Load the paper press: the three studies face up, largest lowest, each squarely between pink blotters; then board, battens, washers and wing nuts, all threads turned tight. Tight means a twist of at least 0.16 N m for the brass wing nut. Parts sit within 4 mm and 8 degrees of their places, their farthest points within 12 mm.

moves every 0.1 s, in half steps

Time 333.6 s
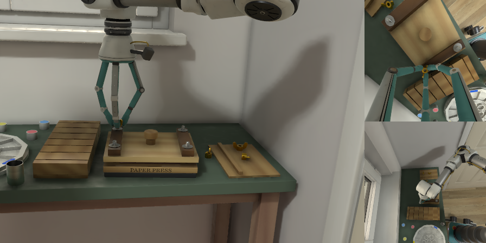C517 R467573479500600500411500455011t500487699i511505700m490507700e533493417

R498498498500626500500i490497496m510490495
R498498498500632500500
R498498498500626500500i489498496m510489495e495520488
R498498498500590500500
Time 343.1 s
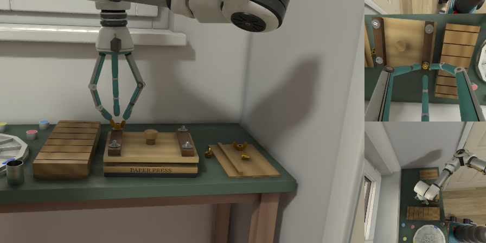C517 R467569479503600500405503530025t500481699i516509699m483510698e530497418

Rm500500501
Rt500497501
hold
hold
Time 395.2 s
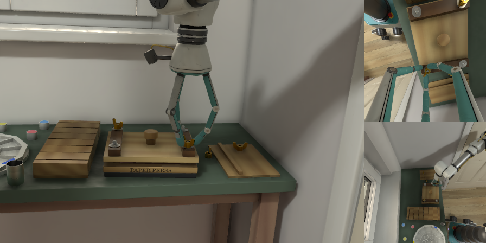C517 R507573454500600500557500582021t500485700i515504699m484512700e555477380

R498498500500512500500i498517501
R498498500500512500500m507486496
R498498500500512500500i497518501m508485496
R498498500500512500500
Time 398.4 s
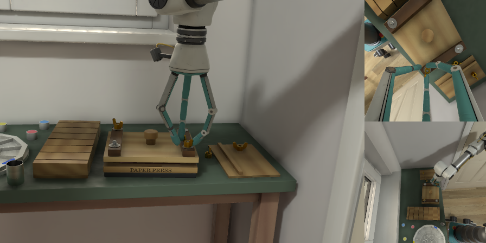C517 R507573454500600500585500552023t500481700i516500698m486513699e555478380

R500496496500440500500i504542502m510464488
R500494496500418500500i504542502m509465488
R502494496500402500500i504542502m509466488
R502484496500414498500i504540501
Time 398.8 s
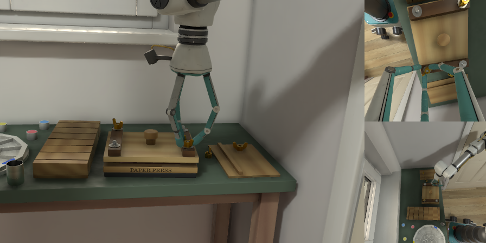C517 R507573454500600500549500587023t500481700i515510699m484506698e555477379

R500470498500448498500i505537501
R498460500m510473489
R494464496498496500500i498502500m512482492
R496476496i497473500m495514506
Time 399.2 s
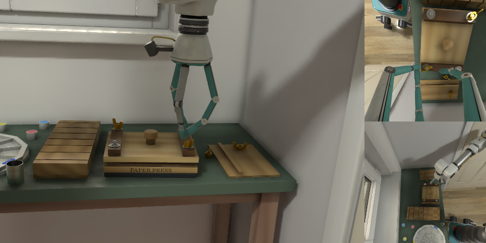C517 R507568454500600501535499594044t500480700i519539700m491480690e556474379

R498488498i496469500m491523510
Ri498478499m491523509
Ri499490499m496517504
Rm500509501
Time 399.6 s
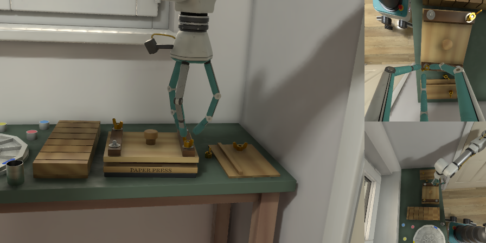C517 R507567454500600500535500594026t500481700i517511700m483507699e556474379

hold
hold
hold
R498500498e500486500
Re498480500
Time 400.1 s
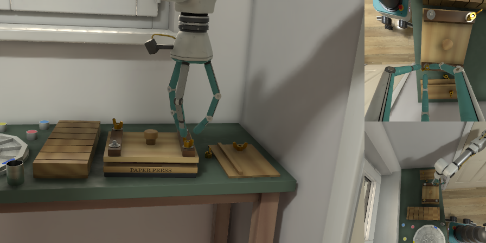C517 R507567454500600500535500594026t500481700i517510700m484509699e556473379

Re498476502
R496498498e496478500
Re496480500
hold
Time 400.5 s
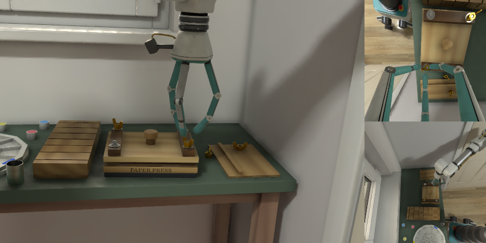C517 R507567454500600500535500594026t500481700i517510700m484509699e555470379

R498496498e498484500
hold
R498496500
hold
hold
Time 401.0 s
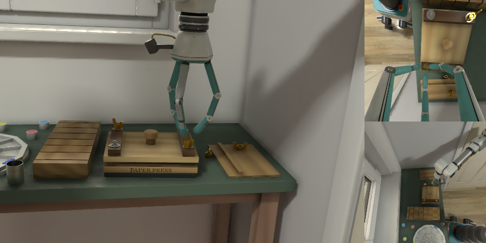C517 R507567454500600500535500594026t500481700i517510700m484509699e555469380

hold
R507496509500504500500t500496500i503502500m496502500
R520498524500510500500
R546506552500524500500m497502500
R569514575500536500500
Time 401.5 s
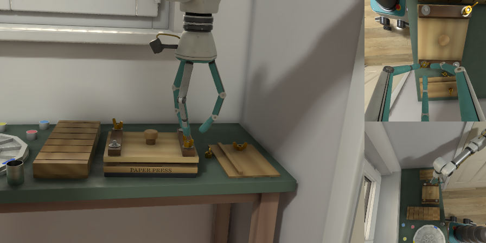C517 R511568457500600500541500591033t500477700i520512700m480511699e554470381

R586524591500546500500
R593532599500550500500
R595540601502554500500
R593544599502554500500
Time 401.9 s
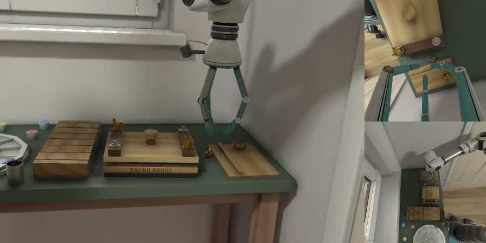C517 R526573474499600500565501576034t500477700i520512700m480512699e551479388

R586546591500548498500
R574542580500540498500
R554534560502528498500
R535524539502516498500
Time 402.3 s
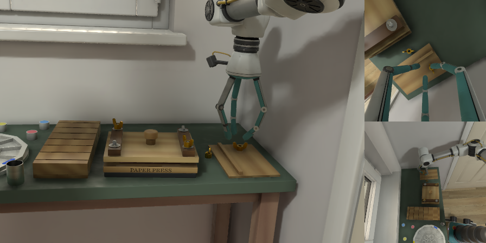C517 R540581489499600499582502557034t500477700i520512700m480512699e544489399

R519510517502508498500
R508502507
hold
hold
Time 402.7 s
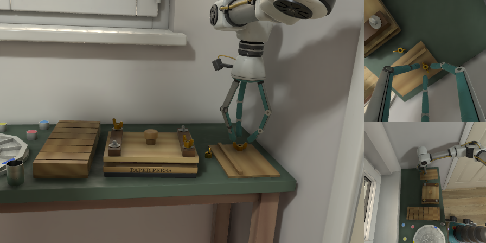C517 R542583492499600500584501554034t500477700i520512700m480512699e542490401

hold
hold
R498502498
R498506498500498498500
R496514500
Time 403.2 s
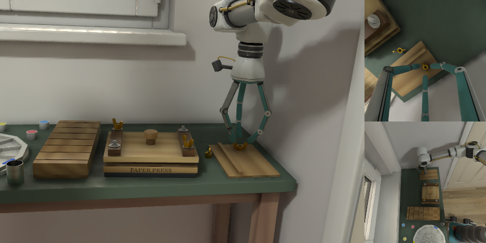C517 R542584492500600500584500555034t500477700i520512700m480512699e542491401

R496520500
R498522498
R498520498
R498516498
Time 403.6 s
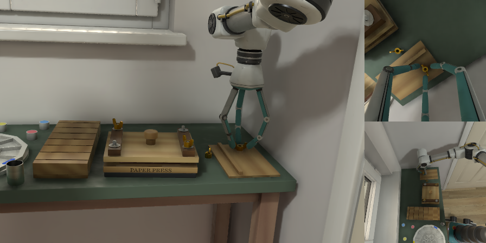C517 R542588492500600500584500555034t500477700i520512700m480512699e541492402

R496510498t500504500i498498500m502499500
R498504498t500506500i496497500m504498500
R498500498t500506500i496497500
Rt500506500i495498500m504498500
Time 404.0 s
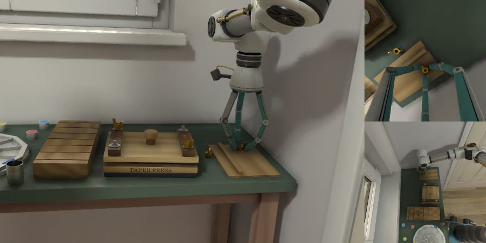C517 R542589492500600500584500555024t500483700i516509700m483510699e541493402

Rt500506500i495498500m504498500
Rt500506500i495498500m504498500
Rt500506500i496497500m504498500
Rt500502500i496497500m504497500
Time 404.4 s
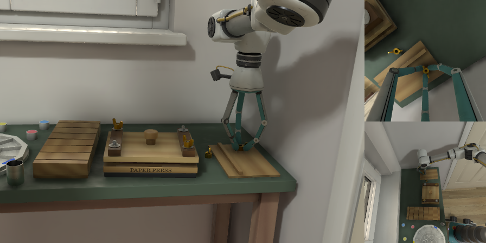C517 R542589492500600500584500555014t500489700i512508700m487508700e541493402

Ri500499500m500499500
Rt500505498i494496498m505497498
Rt500511496i489494495m510495496
Rt500513495i485492493m515492494
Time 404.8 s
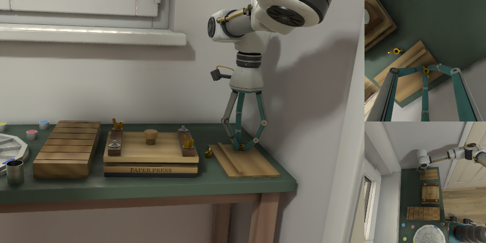C517 R542589492500600500584500555011t500491699i511507700m488507700e541493402

hold
hold
Ri487492495
hold
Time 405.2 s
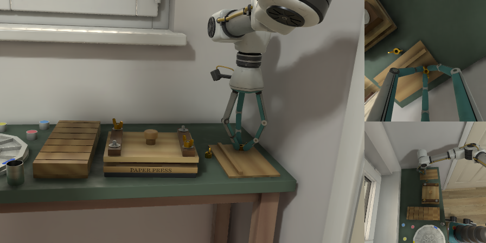C517 R542589492500600500584500555011t500492699i510507699m488507699e541493402

hold
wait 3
R498494498
hold
hold
